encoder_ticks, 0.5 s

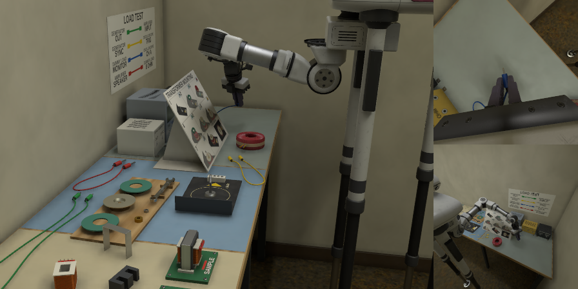R joints -4 105 104 104 -109 -51 26, 558 -437 115, -14 -36 -92, -88 47 -6, 10. Torso joints 672. Base. Camera 307 1622 640, 16 -93 -33, -99 -17 1
1999,3243,3229,3232,811,1462,2343,10,672,0,0,2048

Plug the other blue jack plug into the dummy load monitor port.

2028,3287,3273,3229,915,1528,2013,0,672,0,0,2048
